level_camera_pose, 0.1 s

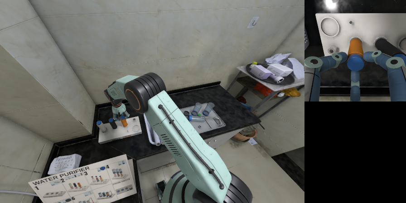R -229 657 436, 0 100 0, -97 1 25, 35, tips 0 -26 146, 22 13 146, -22 13 146. Base. Head -16 48. Camera 827, 0 74 67, 100 0 0
R443664359500600500403501525035t500500500i500500500m500500500 B500500500 E500500

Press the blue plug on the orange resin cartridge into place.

R443662359500600500403501525039t500498501i501501500m499501501
